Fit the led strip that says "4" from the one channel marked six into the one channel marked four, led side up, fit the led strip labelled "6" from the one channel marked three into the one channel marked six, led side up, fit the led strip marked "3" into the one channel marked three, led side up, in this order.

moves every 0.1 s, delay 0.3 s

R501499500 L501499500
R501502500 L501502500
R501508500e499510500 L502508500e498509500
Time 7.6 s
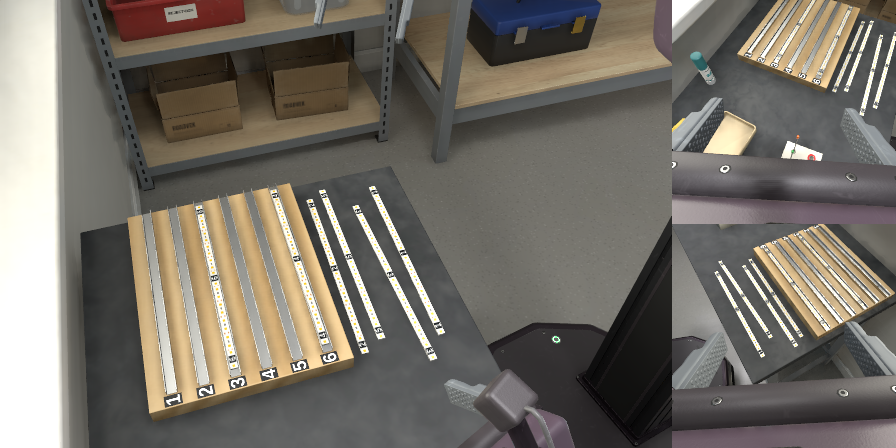C548 R502624460479561423402490518110e565517507 L508624309447560560577505563110e620561273

R502516500e500518500 L502517500e499518500
R502522499e499523501 L501522500e498523501
R501524499e497524502 L501524499e497523501
R501522500e497523501 L501522499e498521501
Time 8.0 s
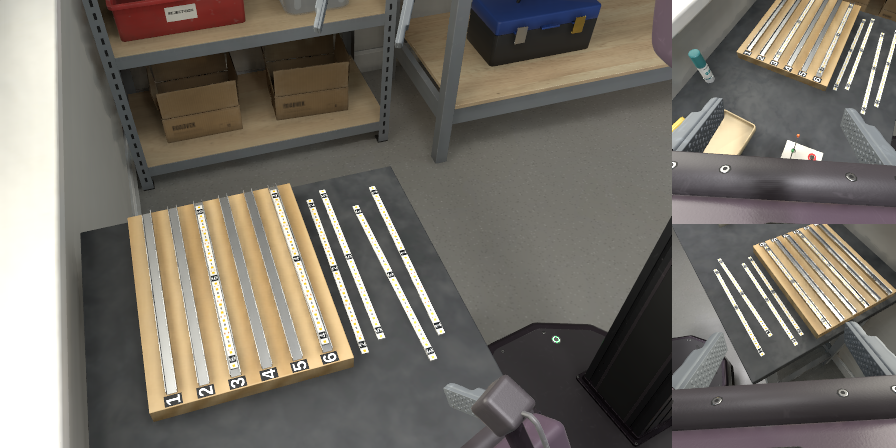C548 R502627460479561423402490518110e564519507 L508627309447560560578505563110e620563273

R501519500e499521500 L501519500e498520500
R502518500e500520500 L502518500e498520500
R502517500e500519500 L502517500e499520500
R501513500e502516498 L501513500e499518500
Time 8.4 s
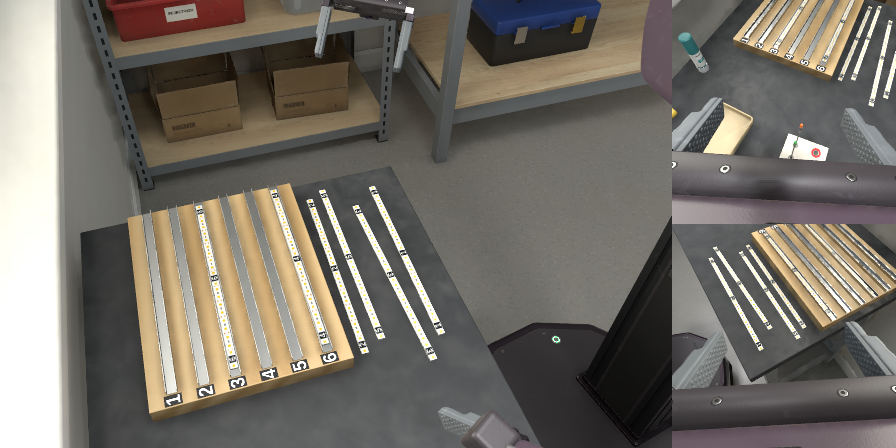C548 R502637460479560423402490518110e564529508 L508638309447560560578505563110e620573273

hold
hold
hold
hold
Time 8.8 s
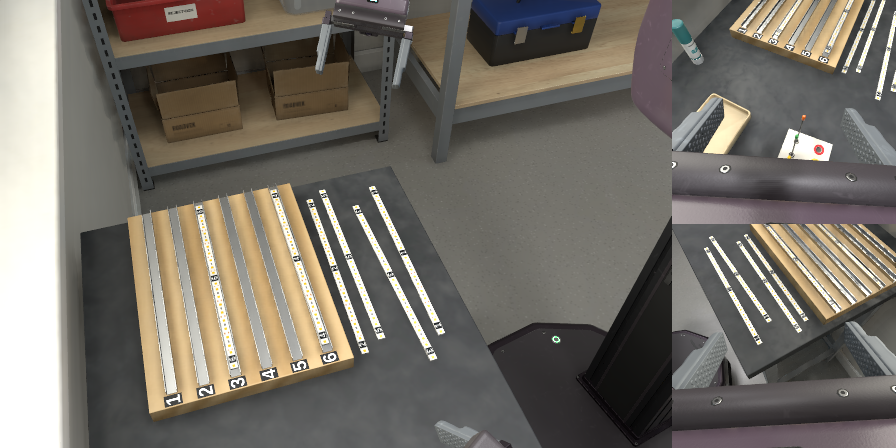C548 R502644460479561423402490518110e564537507 L508645309447560560577505563110e620581273

hold
R499501498502499500460
R496503495505498500460
R491507492509497500460
